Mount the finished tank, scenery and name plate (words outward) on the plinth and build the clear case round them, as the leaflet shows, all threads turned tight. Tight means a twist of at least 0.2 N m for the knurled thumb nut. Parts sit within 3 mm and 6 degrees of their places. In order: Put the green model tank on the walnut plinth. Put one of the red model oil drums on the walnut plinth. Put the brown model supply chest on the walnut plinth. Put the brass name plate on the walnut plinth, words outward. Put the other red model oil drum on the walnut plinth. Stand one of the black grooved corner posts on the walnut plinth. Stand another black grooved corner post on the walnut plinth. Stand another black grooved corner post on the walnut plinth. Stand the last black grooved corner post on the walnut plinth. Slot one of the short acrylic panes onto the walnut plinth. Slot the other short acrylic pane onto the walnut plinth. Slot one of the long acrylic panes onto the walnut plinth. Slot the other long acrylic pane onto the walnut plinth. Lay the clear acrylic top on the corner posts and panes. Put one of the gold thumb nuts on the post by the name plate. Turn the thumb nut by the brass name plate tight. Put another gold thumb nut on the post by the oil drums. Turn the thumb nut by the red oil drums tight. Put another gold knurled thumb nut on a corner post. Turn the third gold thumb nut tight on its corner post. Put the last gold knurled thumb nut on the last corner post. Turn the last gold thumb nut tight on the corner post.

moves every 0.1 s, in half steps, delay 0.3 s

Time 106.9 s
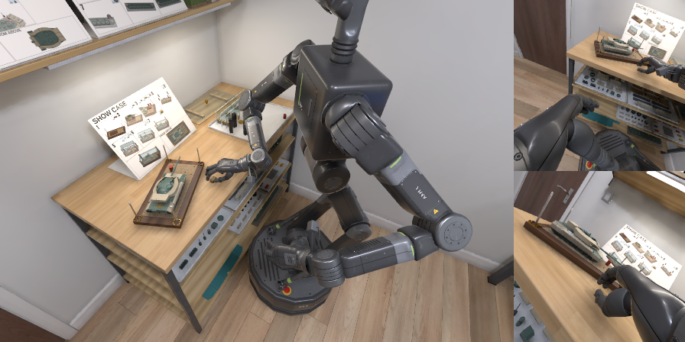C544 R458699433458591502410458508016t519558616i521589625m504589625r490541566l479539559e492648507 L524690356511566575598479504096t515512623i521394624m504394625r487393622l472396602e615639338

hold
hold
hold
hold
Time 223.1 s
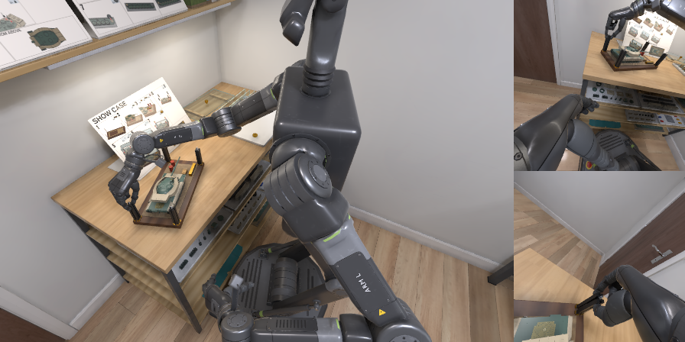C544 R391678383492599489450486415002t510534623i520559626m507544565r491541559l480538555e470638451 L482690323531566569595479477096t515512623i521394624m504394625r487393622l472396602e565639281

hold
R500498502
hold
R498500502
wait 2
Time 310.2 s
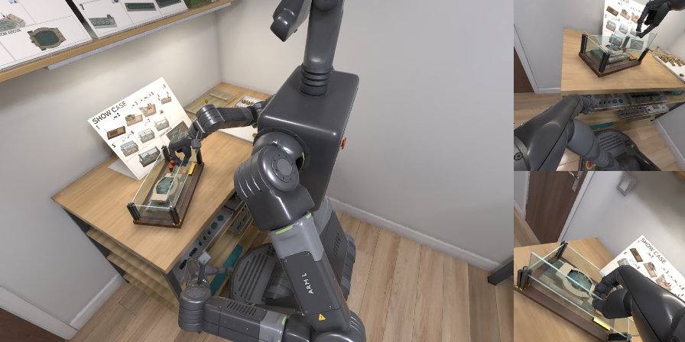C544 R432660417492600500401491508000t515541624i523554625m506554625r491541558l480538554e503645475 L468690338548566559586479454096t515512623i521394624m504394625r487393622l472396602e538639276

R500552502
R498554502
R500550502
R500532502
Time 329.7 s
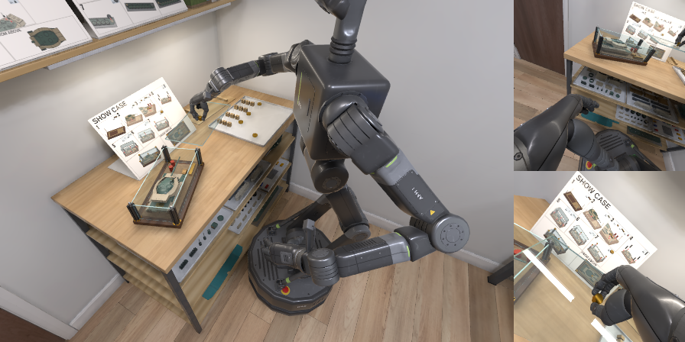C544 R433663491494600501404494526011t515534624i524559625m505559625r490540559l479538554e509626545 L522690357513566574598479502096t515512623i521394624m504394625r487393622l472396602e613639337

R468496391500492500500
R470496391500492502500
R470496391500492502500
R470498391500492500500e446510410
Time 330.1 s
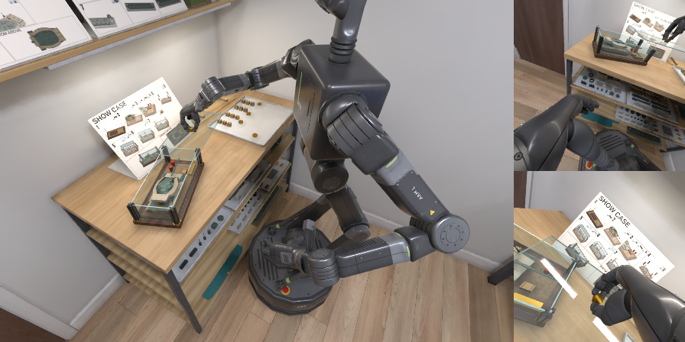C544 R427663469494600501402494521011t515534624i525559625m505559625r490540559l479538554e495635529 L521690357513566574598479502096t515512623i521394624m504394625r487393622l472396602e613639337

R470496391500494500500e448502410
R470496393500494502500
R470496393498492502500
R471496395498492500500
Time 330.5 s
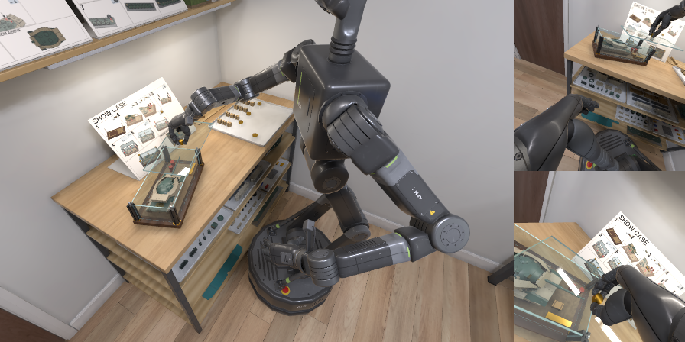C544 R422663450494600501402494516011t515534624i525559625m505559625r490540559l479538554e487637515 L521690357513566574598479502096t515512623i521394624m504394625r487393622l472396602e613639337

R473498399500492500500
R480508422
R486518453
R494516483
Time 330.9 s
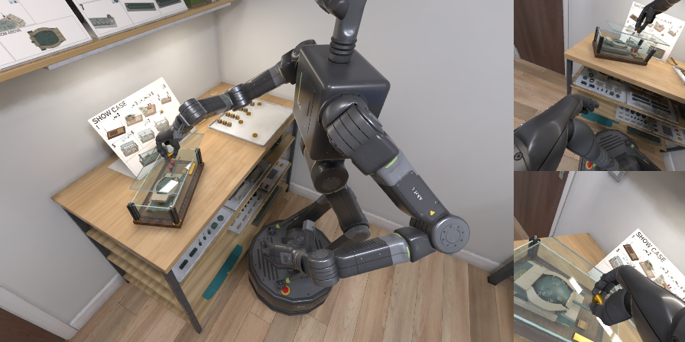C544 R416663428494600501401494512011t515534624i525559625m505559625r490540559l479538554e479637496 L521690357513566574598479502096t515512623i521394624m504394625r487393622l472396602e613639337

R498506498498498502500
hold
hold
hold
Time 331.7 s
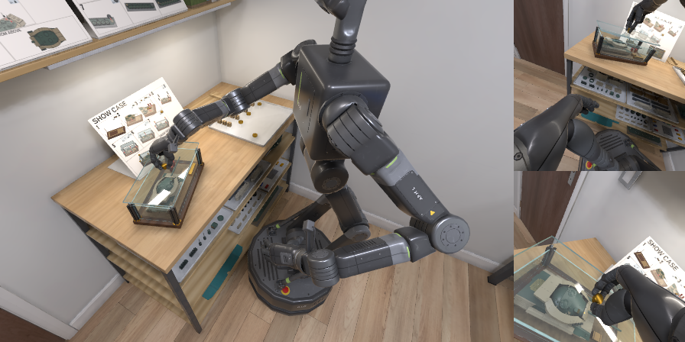C544 R414666419493600501401493509011t515534624i525559625m505559625r490540559l479538554e477637486 L521690357513566574598479502096t515512623i521394624m504394625r487393622l472396602e613639337

hold
hold
hold
hold
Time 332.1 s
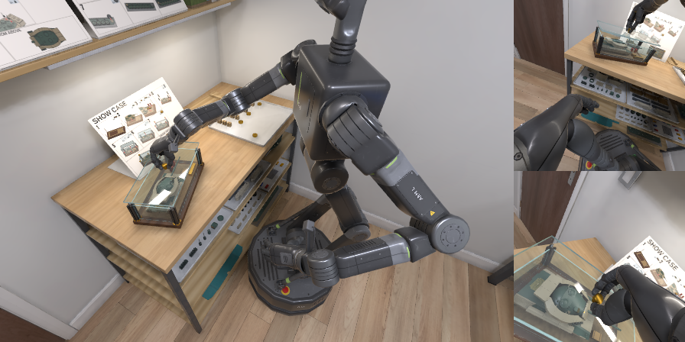C544 R414666420493600501401493509011t515534624i525559625m505559625r490540559l479538554e477637486 L521690357513566574598479502096t515512623i521394624m504394625r487393622l472396602e613639337

R498498502500502500500
R498502502500504500500
R500506502e498498498
R500508502e498498500
R499506504
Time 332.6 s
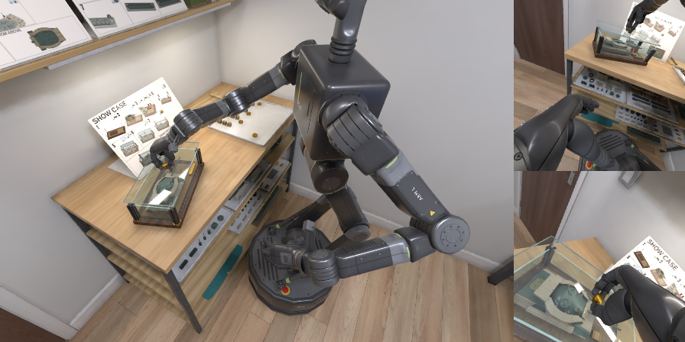C544 R414666420493600501401493510011t515534624i525559625m505559625r490540559l479538554e477637486 L521690357513566574598479502096t515512623i521394624m504394625r487393622l472396602e613639337

R500506502
R500508502
R500508502
R500506502
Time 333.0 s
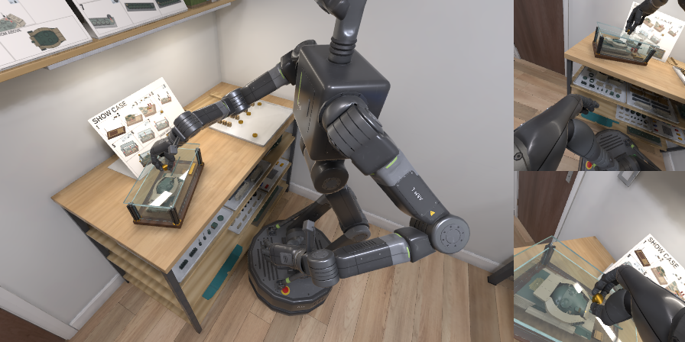C544 R414668420493600501401493511011t515534624i525559625m505559625r490540559l479538554e477637486 L521690357513566574598479502096t515512623i521394624m504394625r487393622l472396602e613639337

R500496502
hold
hold
R500496502
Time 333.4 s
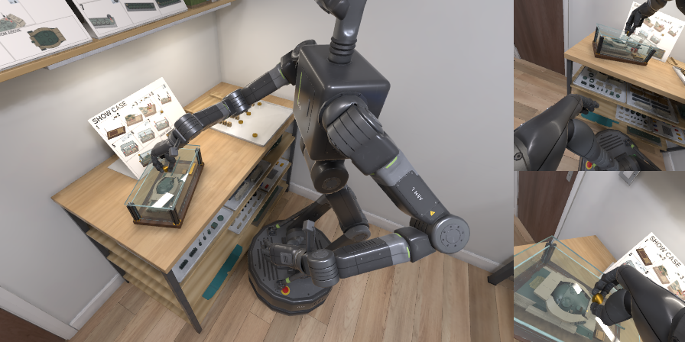C544 R414670420493600501401493511011t515534624i525559625m505560625r490540559l479538554e478638486 L521690357513566574598479502096t515512623i521394624m504394625r487393622l472396602e613639337

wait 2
R500496502
R500488502
R500482500
R500482500
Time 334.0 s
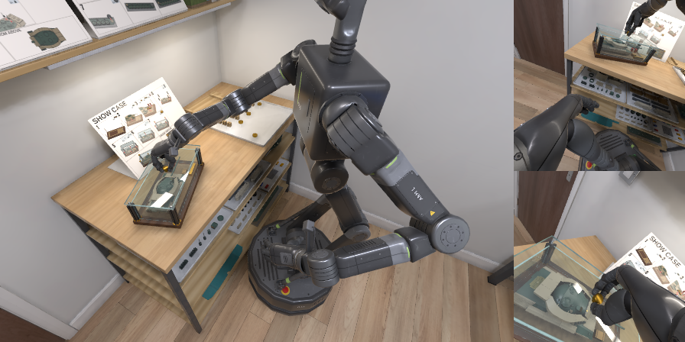C544 R414669420493600501401493511011t515534624i525559625m505560625r490540559l479538554e478638486 L521690357513566574598479502096t515512623i521394624m504394625r487393622l472396602e613639337

hold
hold
hold
hold
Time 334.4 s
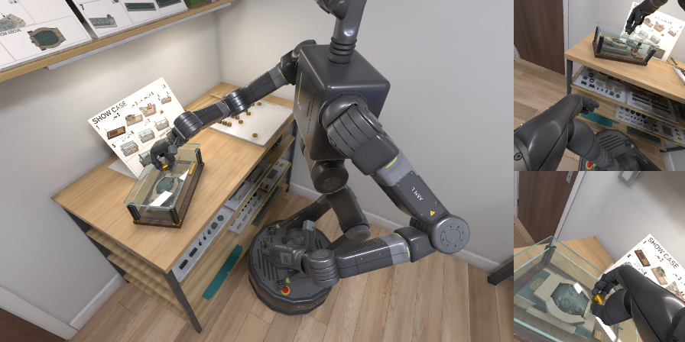C544 R414667419493600501401493511011t515534624i525559625m505560625r490540559l479538554e477637486 L521690357513566574598479502096t515512623i521394624m504394625r487393622l472396602e613639337

hold
R499498504
hold
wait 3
R501496504500500502500
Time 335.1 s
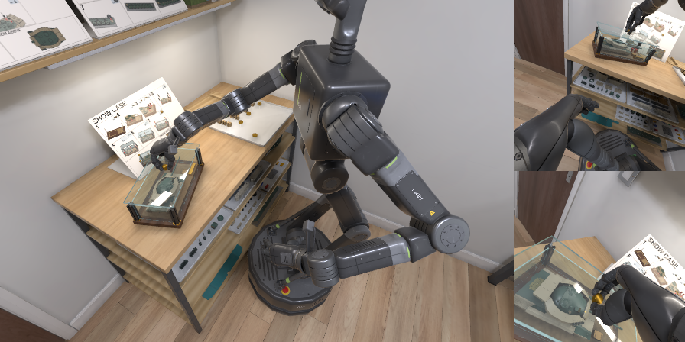C544 R414667420493600501401493511011t515534624i525559625m505560625r490540559l479538554e477637486 L521690357513566574598479502096t515512623i521394624m504394625r487393622l472396602e613639337

hold
hold
R500498502
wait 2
R500498500
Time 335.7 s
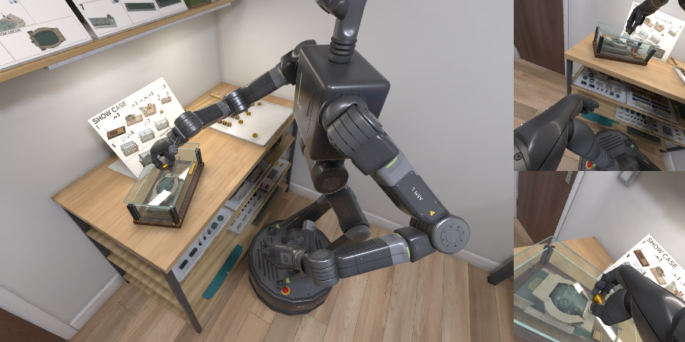C544 R414667420492600501401492511011t515534624i525559625m505560625r490540559l479538554e477637486 L521690357513566574598479502096t515512623i521394624m504394625r487393622l472396602e613639337

R500502502500502500500
R500506502
R500508502
R500508502
R500508502
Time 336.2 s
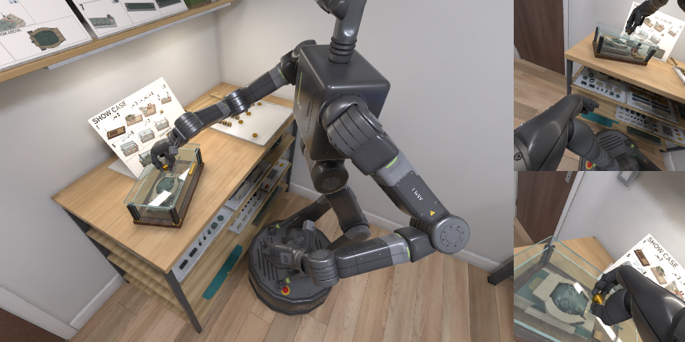C544 R414668420492600502401492512011t515534624i525559625m505560625r490540559l479538554e478638486 L521690357513566574598479502096t515512623i521394624m504394625r487393622l472396602e613639337

R498506502
R498508502
R500508502
R500508502
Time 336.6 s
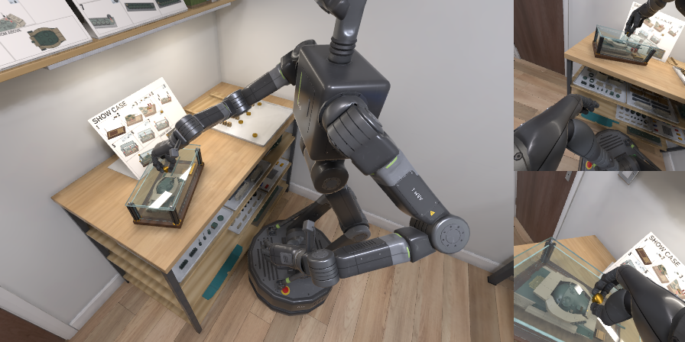C544 R414670420492600502401492512011t515534624i525559625m505560625r490540559l479538554e478639486 L521690357513566574598479502096t515512623i521394624m504394625r487393622l472396602e613639337

R500504502
R500496502
hold
hold
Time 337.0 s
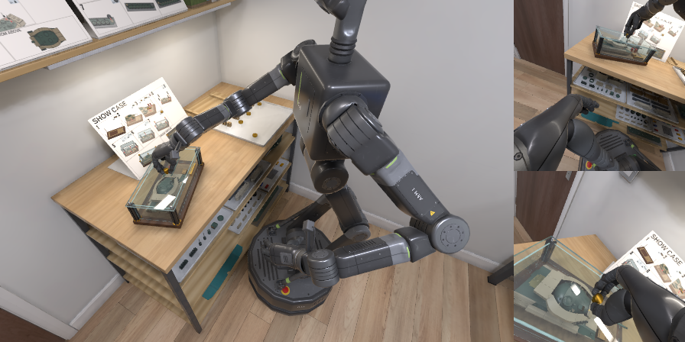C544 R414672420492600501401492512011t515534624i525559625m505560625r490540559l479538554e479639486 L522690357513566574598479502096t515512623i521394624m504394625r487393622l472396602e613639337

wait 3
R500498502t502522491i498490496m500489495l500499500
Rt501510497i499495499m500495498l500499500
Rt500499500i500501500m500501500l500501500
Rl500501500
R498500502t500498500i500502500m500501500
Rt500498500i500502500m500502500
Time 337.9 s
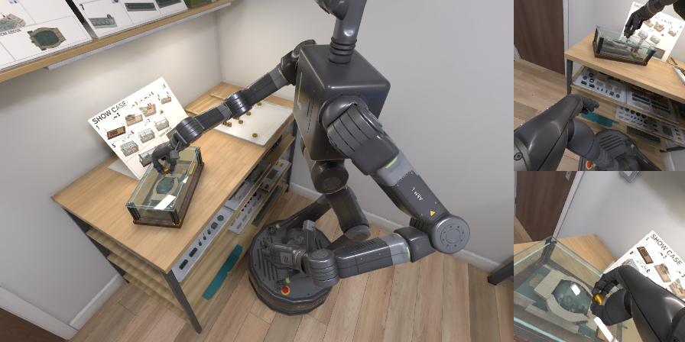C544 R414672420492600502401492512012t515533624i525560625m505561625r490540559l479538554e479639486 L521690357513566574598479502096t515512623i521394624m504394625r487393622l472396602e613639337

Rt500496500i500504500m500504500
Rt500491500i499508500m500508500r500500502l501500502
Rt500490500
Rt500491500m501504500r500501504l500501504
Rt500494500r500500504
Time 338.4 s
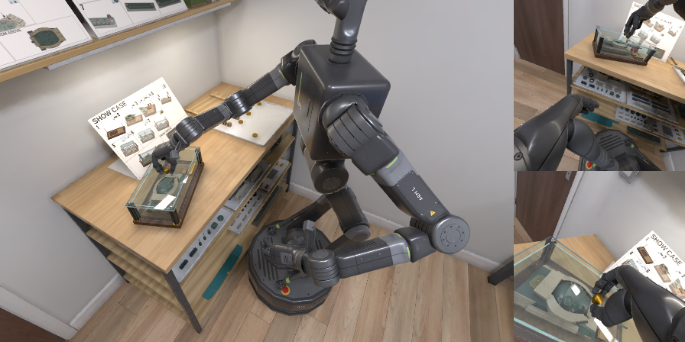C544 R414672420492600501401492512020t515530624i525564625m505564626r490540559l479539554e479639486 L522690357513566574598479502096t515512623i521394624m504394625r487393622l472396602e613639337

Rr500501503l500500503
Rt500497501r500500502
Rt500498501r500500502
Rt500499501
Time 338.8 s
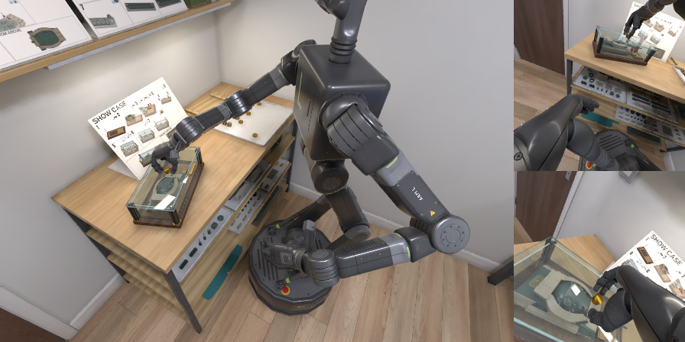C544 R414672420492600501401492512033t515521624i524570625m506570626r490541563l479539558e479639486 L521690357513566574598479502096t515512623i521394624m504394625r487393622l472396602e613639337

Rr500499501
R500502502t500500501
hold
R500494502
R498472502t500500499
R498456502t500501500
R498466502
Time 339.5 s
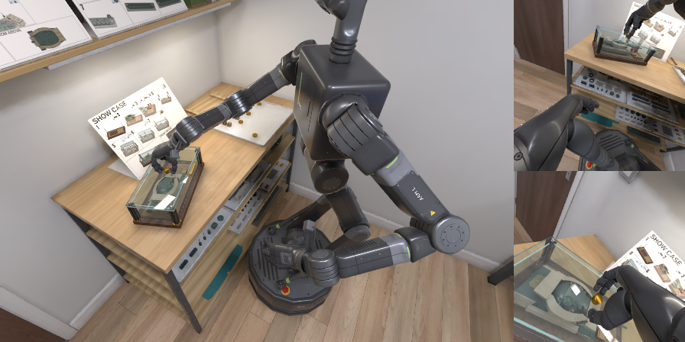C544 R414672420492600501401492512033t515522625i524570625m506570626r490540566l479539559e479639486 L522690357513566574598479502096t515512623i521394624m504394625r487393622l472396602e613639337

Rt500501500
hold
hold
Ri500501500
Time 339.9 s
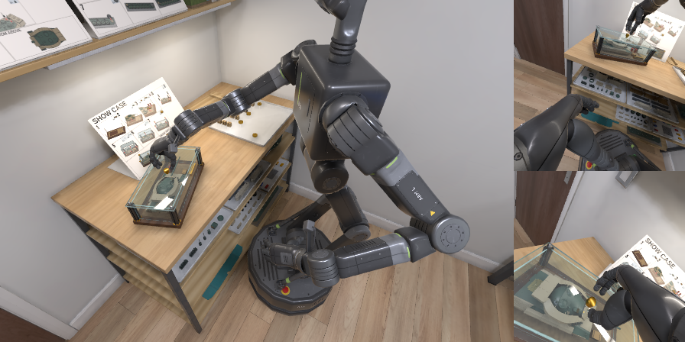C544 R414666420492600502401492512033t515522625i524570625m506570626r490540566l479539559e477637486 L521690357513566574598479502096t515512623i521394624m504394625r487393622l472396602e613639337

Rt500495501i499508502m499495497
Rt499483502i496520502m499482483
Rt500473500i496528500m499476466
Rt500472497i493526496m500481458
Rt500480497i494516496
Rm501499485
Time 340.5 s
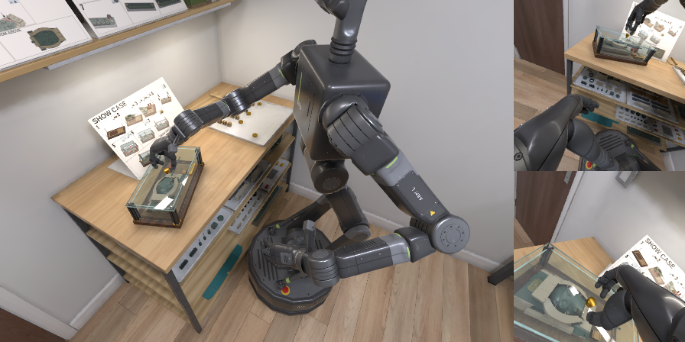C544 R414666420492600502401492512043t515512626i522584628m505557615r490540566l479539559e477637486 L521690357513566574598479502096t515512623i521394624m504394625r487393622l472396602e613639337

Rt500496499m501500493
hold
hold
hold
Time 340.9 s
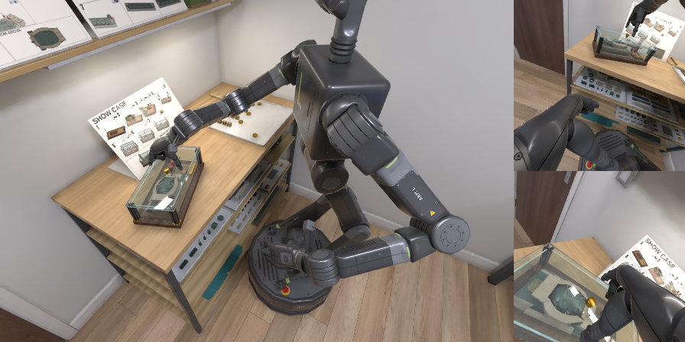C544 R414666420492600502401492512071t515489623i515605624m506544578r490540566l479539559e477637486 L521690357513566574598479502096t515512623i521394624m504394625r487393622l472396602e613639337

R501496504t500502501i500499500
R505486511500496500500t500512502i500494502
R511476527500490500500t500517501i500489501
R526480559500478498500i500485501
R537492588500468498500t500510500i500488500
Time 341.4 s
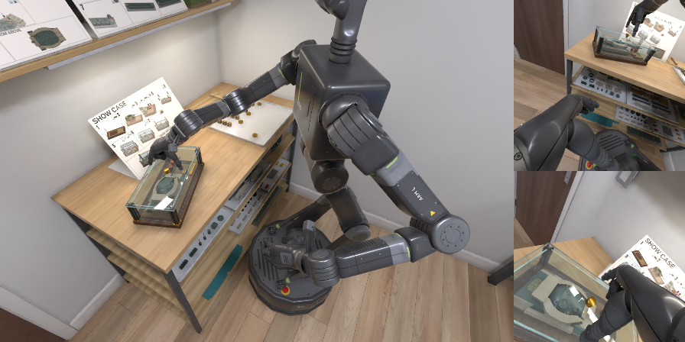C544 R414665420492600502401492512070t515489623i515604624m506544575r490540566l479539559e477637486 L521690357513566574598479502096t515512623i521394624m504394625r487393622l472396602e613639337

R545500603500464498500t500510500i500489500e543496634
R548500605500462498500t500514500i500488500
R549500605500462498500t500512500i500488500
R547500601500462498500t500505500i500493500
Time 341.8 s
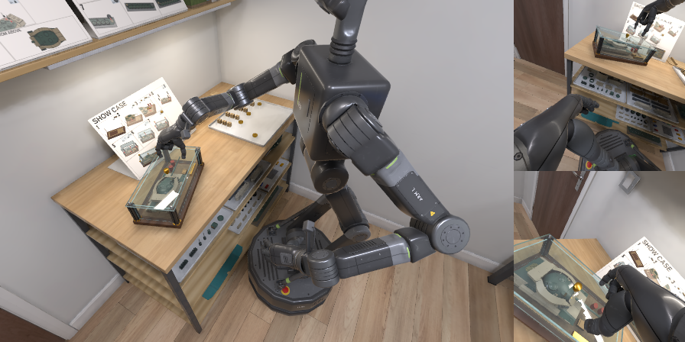C544 R421662435492600500401492492042t515508625i515587625m506544575r490540566l479539559e483637506 L521690357513566574598479502096t515512623i521394624m504394625r487393622l472396602e613639337

R547500603500460498500t501505499i501494499m500500499l500501500
R547498603500460498500t500498500i500498500m499500500
R551500602500462498500t500502500i500497500m499500500
R556500596500462498500t500507499i500492499m500500499r500500499
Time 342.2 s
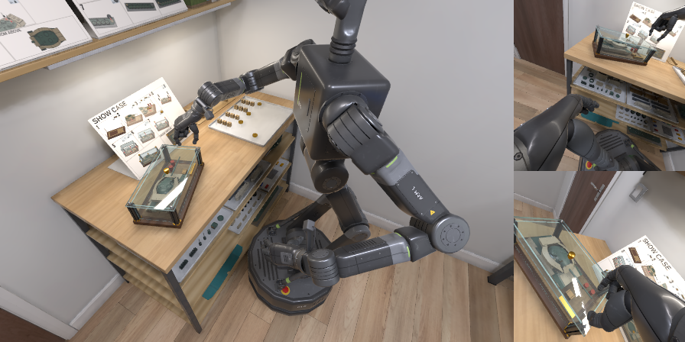C544 R431663456493600498406493466025t515519624i515575625m506544574r490540566l479539559e496631532 L522690357513566574598479502096t515512623i521394624m504394625r487393622l472396602e613639337

R562500591502462498500t500501500i500498500m501500500r500500501
R567500584502460498500t500505499i500494499r499500500
R575500579499460496500t500498501i500503501m500500501r500500501
R582500572499462496500
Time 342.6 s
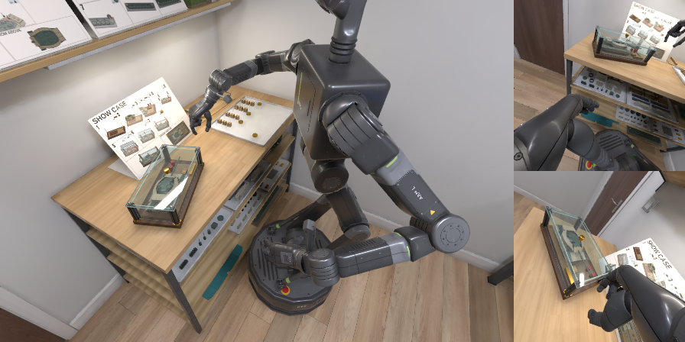C544 R441662473494600497417494445019t515523624i516570625m506544573r490540565l478539559e509620548 L522690357513566574598479502096t515512623i521394624m504394625r487393622l472396602e613639337

R587500570500462498500
R589500563500462498500t500499500i499501500
R591500563502462498500
R591502563502462498500e560416496
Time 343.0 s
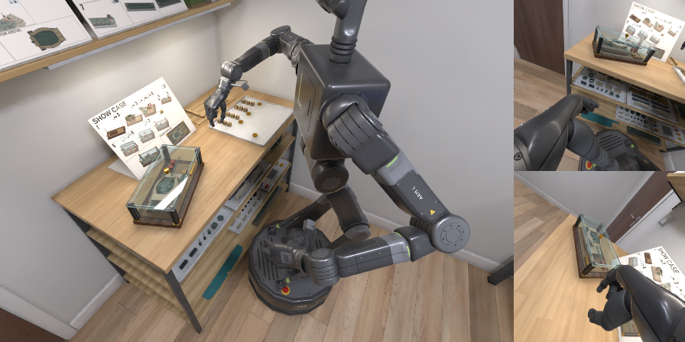C544 R457662489496600497435495424021t515522625i516572626m506544574r490540566l478540559e526598560 L522690357513566574598479502096t515512623i521394624m504394625r487393622l472396602e613639337

R591502563502462498500
R590500561500460498500
R592506561500460498500
R588518557499462496500
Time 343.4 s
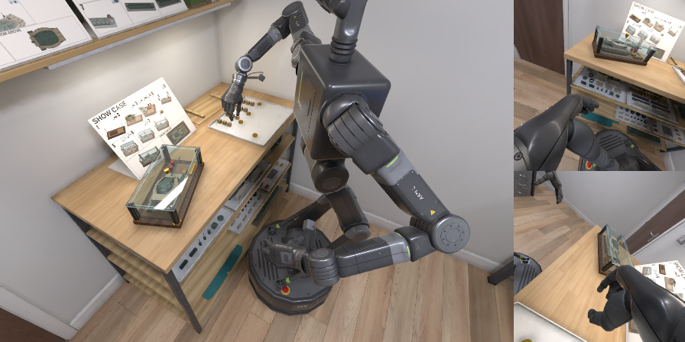C544 R476662502497600497456496410021t515521624i515572626m506544574r490540566l478540559e539577561 L522690357513566574598479502096t515512623i521394624m504394625r487393622l472396602e613639337

R564550540499474496500
R535584522500484498500
R511606507
R502608502
